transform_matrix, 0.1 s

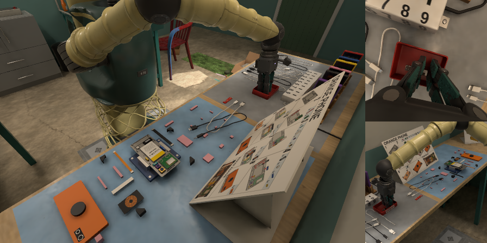R 692 327 28, 17 0 -99, 1 -100 0, 14. Base. Camera 947 -449 480, -53 52 -67, 70 71 -1
matrix: 0.985 0.011 0.171 0.692 0.012 -1.000 -0.001 0.327 0.171 0.003 -0.985 0.028; gripper: 0.014
base: 0.000 0.000 0.000

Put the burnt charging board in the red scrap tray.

matrix: 0.985 0.011 0.173 0.692 0.011 -1.000 -0.001 0.326 0.173 0.003 -0.985 0.031; gripper: 0.023
